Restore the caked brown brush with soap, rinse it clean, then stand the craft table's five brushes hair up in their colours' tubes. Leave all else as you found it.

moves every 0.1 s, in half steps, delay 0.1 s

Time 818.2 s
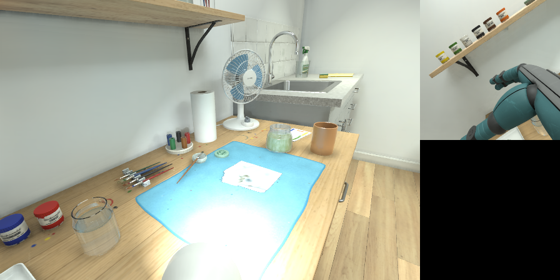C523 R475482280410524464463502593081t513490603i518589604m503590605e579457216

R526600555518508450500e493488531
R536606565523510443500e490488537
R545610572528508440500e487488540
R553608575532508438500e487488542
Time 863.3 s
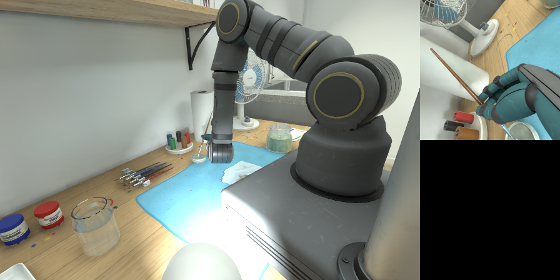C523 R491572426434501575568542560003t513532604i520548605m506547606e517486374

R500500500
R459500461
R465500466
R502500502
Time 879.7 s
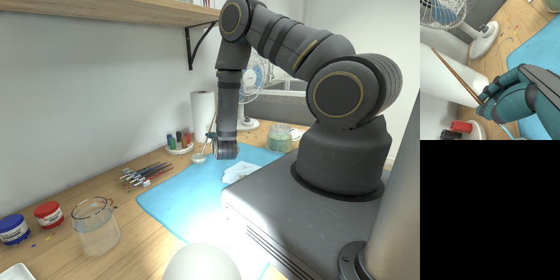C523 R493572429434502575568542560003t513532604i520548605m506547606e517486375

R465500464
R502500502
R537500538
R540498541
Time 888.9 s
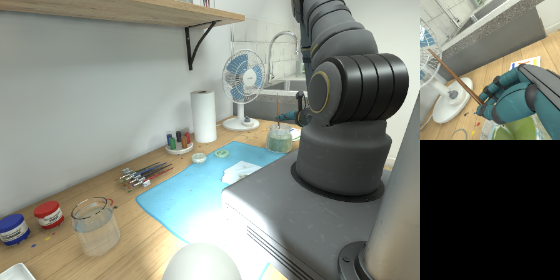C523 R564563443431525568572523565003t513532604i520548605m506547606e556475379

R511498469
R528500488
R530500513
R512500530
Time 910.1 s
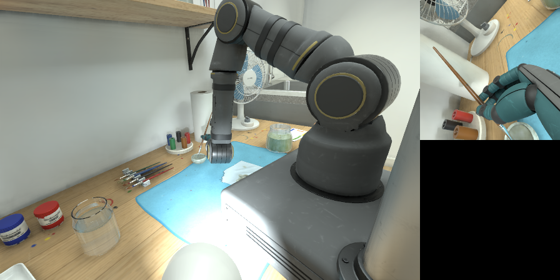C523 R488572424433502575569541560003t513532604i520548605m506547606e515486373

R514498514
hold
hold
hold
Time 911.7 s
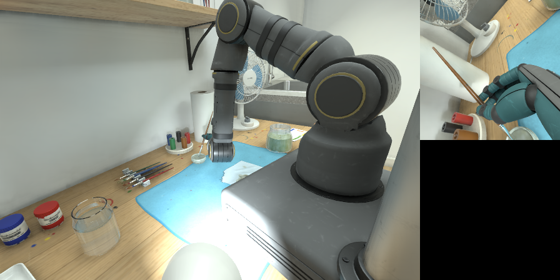C523 R487572423433502575569541560003t513532604i520548605m506547606e514486372

R535500538
R538498540
R500500500
R462500460
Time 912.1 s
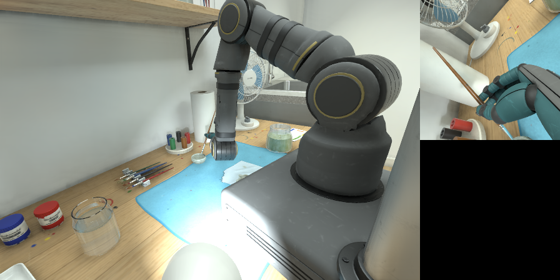C523 R492572428433502575569541560003t513532604i520548605m506547606e516486374

R467500465
R502500502
R535500536
R540500541
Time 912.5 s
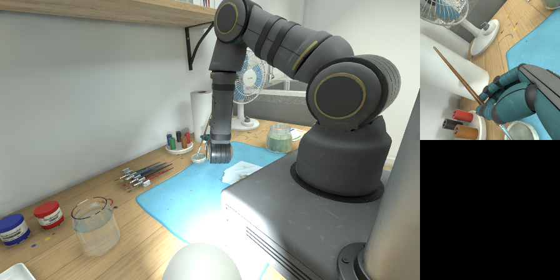C523 R490572426433502575569541560003t513532604i520548605m506547606e515486373

R502500500
R462498460
R465500464
R502500502
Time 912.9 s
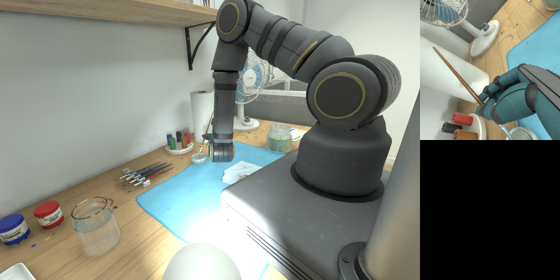C523 R487572423433502575569541560003t513532604i520548605m506547606e514486372

R535500538
R540498541
R500498500e495498495
R462500460
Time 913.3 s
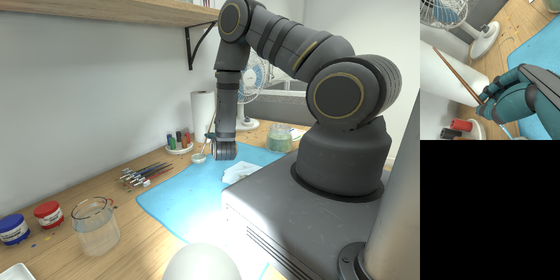C523 R492572428433502575569541560003t513532604i520548605m506547606e516486374

R465500464
R502500502
R537500538
R540500541
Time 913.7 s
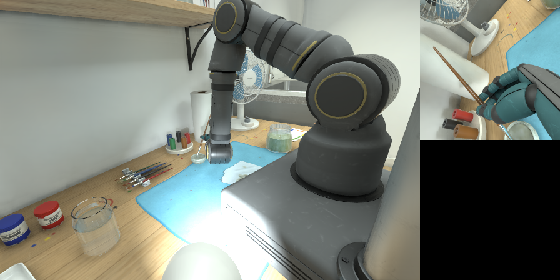C523 R490572426434502575569541560003t513532604i520548605m506547606e515486373

R500500498
R460498459
R465500464
R502500502
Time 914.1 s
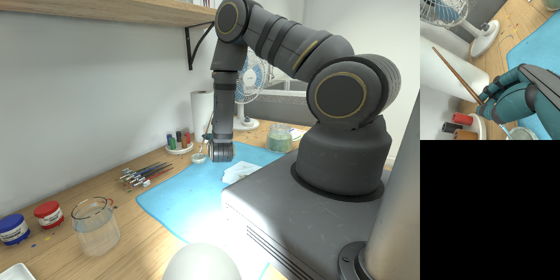C523 R487572423433502574569541560003t513532604i520548605m506547606e514486372

R537500538
R540498541
R500500500
R462500460
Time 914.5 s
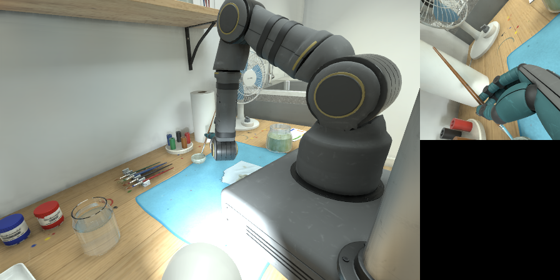C523 R492572428433502575569541560003t513532604i520548605m506547606e516486374

R465500464
R502500502
R535500538
R540500541
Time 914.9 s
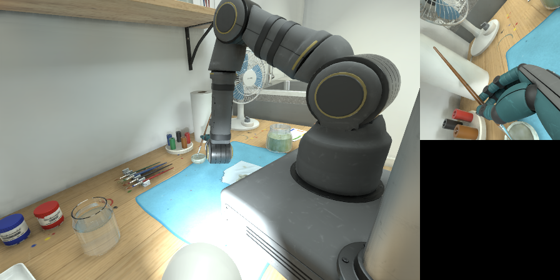C523 R490572426434502575569541560003t513532604i520548605m506547606e515486373

R500500500
R462498460
R465500464
R502500502
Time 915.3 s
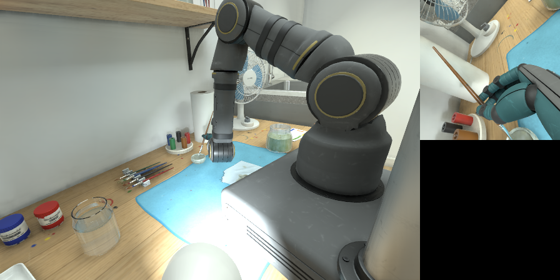C523 R487572423433502575569541560003t513532604i520548605m506547606e514486372

R535500536
R540498541
R500500500
R462500460
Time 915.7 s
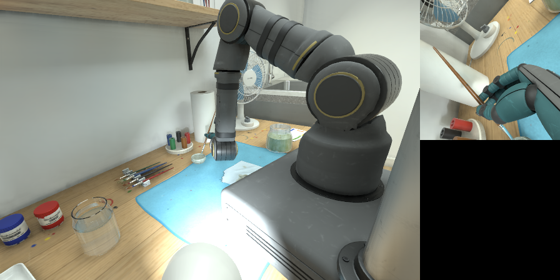C523 R492572428433502575569541560003t513532604i520548605m506547606e516486374

R465500464
R502500502
R535500538
R540500541
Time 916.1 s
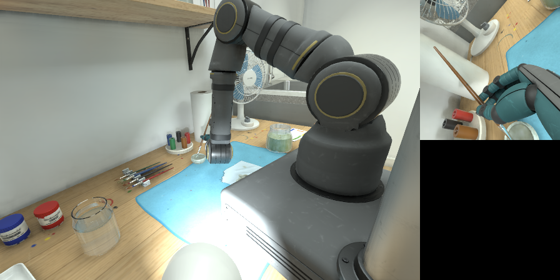C523 R490572426433502575569541560003t513532604i520548605m506547606e515486373

R504498503
R465498464
R469500467
R496500497
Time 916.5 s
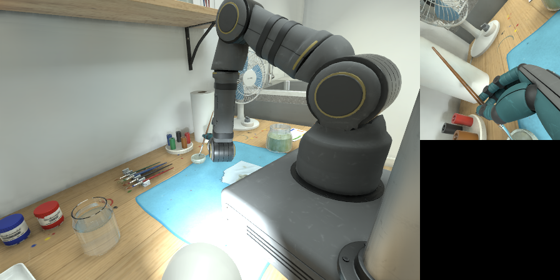C523 R488572424433502575569541560003t513532604i520548605m506547606e514486372

R516500517
hold
hold
hold
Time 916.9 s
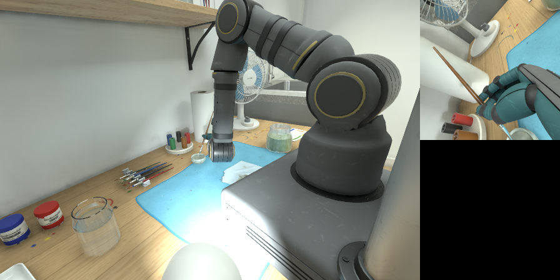C523 R490572426433502575569541560003t513532604i520548605m506547606e515486373

R514500514498500498500
R519500521
R494500497
R465498464
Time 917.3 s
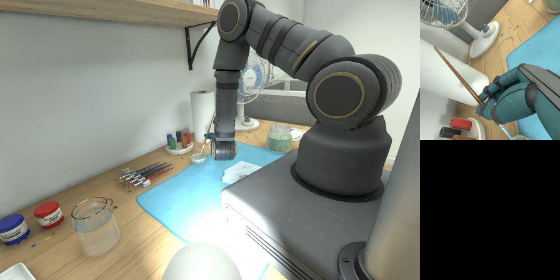C523 R491572428434503575569540560003t513532604i520548605m506547606e516486374

R472498471
R507500507
R537500538
R538500540
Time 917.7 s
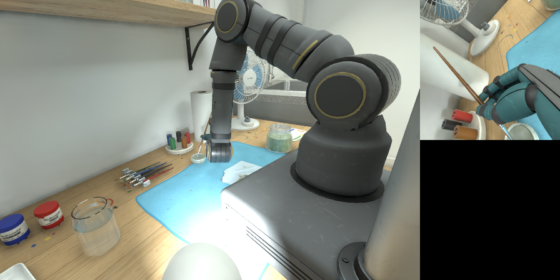C523 R490572426433503575569540560003t513532604i520548605m506547606e516486373

R500500500e495498495
R462500460
R467500465
R502500502
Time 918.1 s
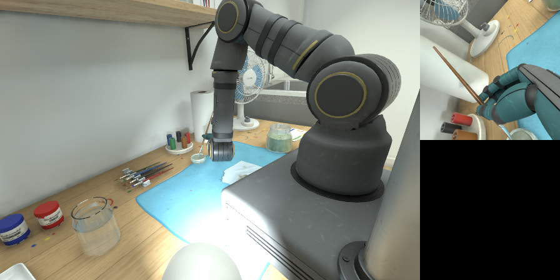C523 R487572424433503574569540560003t513532604i520548605m506547606e514486372

R537500538
R540500541
R500498500
R462498460
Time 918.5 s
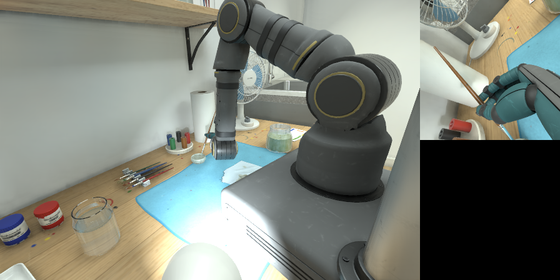C523 R492572429433503575569540560003t513532604i520548605m506547606e516485374

R465500464
R502500502
R535500538
R540500541
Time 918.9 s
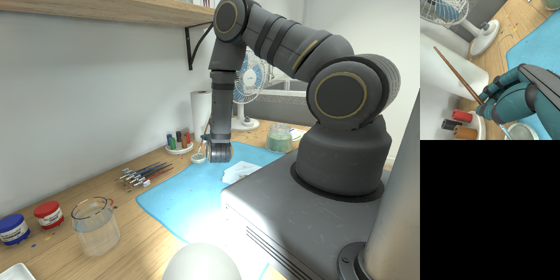C523 R490572426434503575569540560003t513532604i520548605m506547606e515486373

R500500498
R462500460
R465500464
R502500502
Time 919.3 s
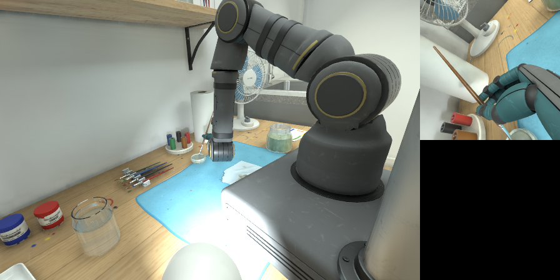C523 R487572424433503574569540560003t513532604i520548605m506547606e514486372

R537500538
R540500541
R500498500
R460498459
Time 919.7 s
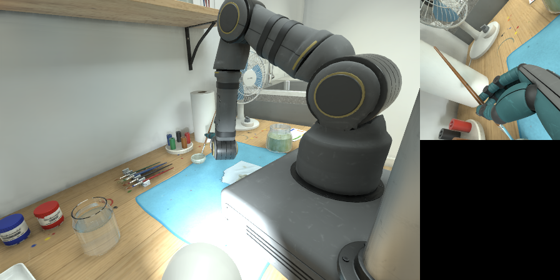C523 R493572429433503575569540560003t513532604i520548605m506547606e516486374

R465498464
R502500502
R537500538
R540500541
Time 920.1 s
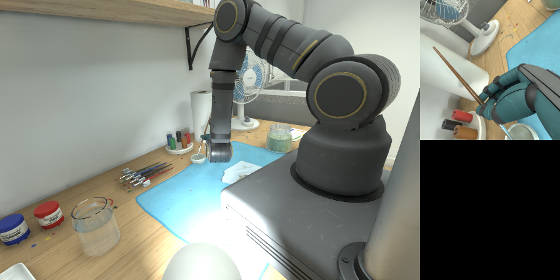C523 R490572426434503575569540560003t513532604i520548605m506547606e515486373

R500500500
R462500460
R465500464
R502500502
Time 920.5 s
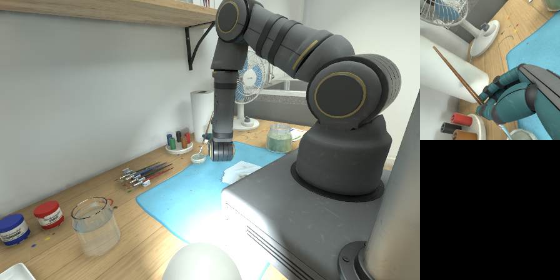C523 R488572424433503574569540560003t513532604i520548605m506547606e514486372

R535500538
R538500540
R500498500
R462498458
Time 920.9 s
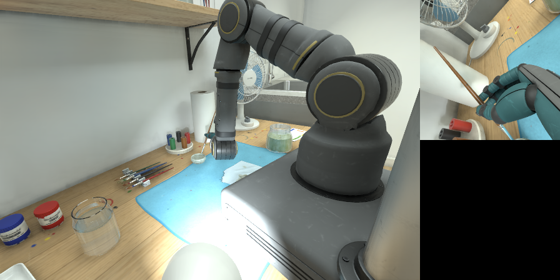C523 R492572429433503575569540560003t513532604i520548605m506547606e516485374

R467500465
R502500502
R535500538
R538500540
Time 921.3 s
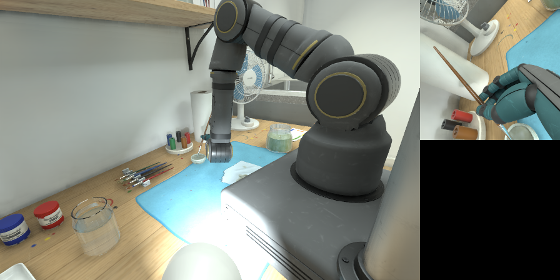C523 R490572426433503575569540560003t513532604i520548605m506547606e515486373

R500500500
R462500460
R467500465
R502500502
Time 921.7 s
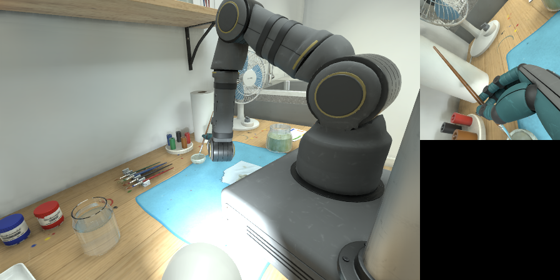C523 R488572424433503575569540560003t513532604i520548605m506547606e514486372

R535500538
R538500540
R500498500
R462498458e475500478
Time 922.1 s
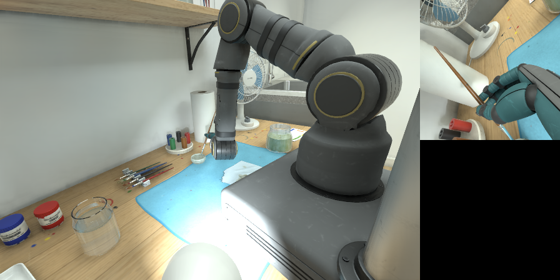C523 R492572429433503575569540560003t513532604i520548605m506547606e516486374

R467500465
R502500502
R537500538
R540500543
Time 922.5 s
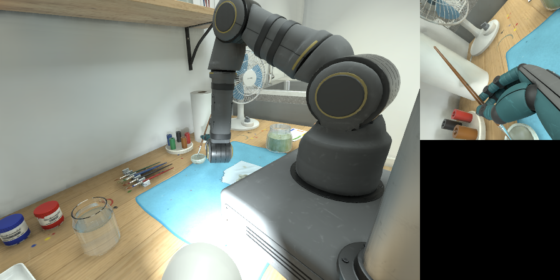C523 R490572426434503575569540560003t513532604i520548605m506547606e515486372

R504500503
R465500464
R469500467
R496498497
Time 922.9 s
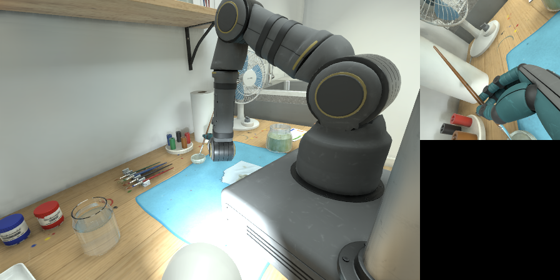C523 R489572425433503574569541560003t513532604i520548605m506547606e515486372

R516500517
hold
hold
hold
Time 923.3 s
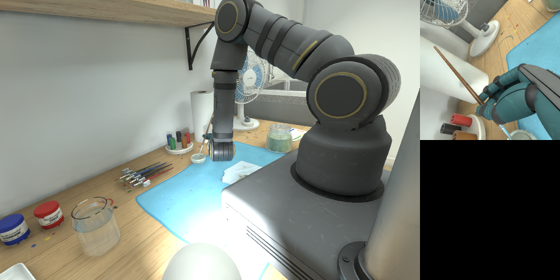C523 R490572426433503575569540560003t513532604i520548605m506547606e515486372

R512498514496498497500
R515498521495498495500
R493498495
R465498464
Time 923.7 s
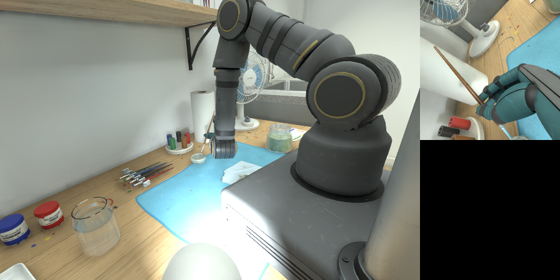C523 R491572428433506574569540560003t513532604i520548605m506547606e516484373

R474500472
R507500507
R536500540
R538500542
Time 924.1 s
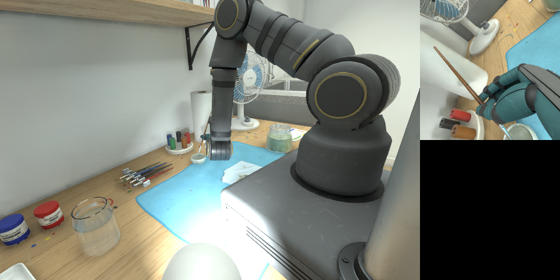C523 R490572427433506574570540559003t513532604i520548605m506547606e516484372

R498500500
R462500458
R467500463
R504500503
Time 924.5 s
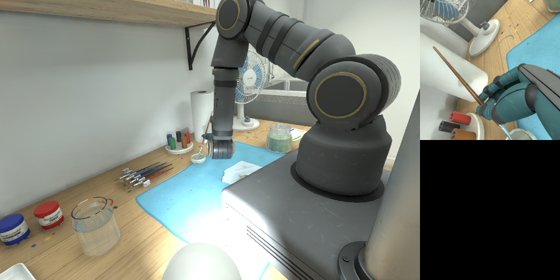C523 R487572424433507574569540560003t513532604i520548605m506547606e514484371

R534500540
R538498542
R500498500
R462500458
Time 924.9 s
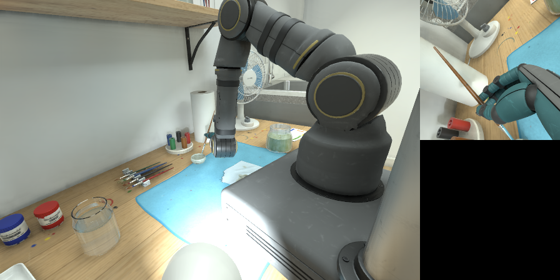C523 R492572429433506574569540559003t513532604i520548605m506547606e517484373

R467500463
R502500502
R534500540
R538500542
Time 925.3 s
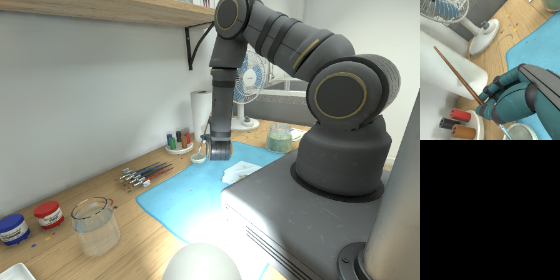C523 R490572427433506574570540559003t513532604i520548605m506547606e516484372

R500500500
R462498458
R467498463
R502500502
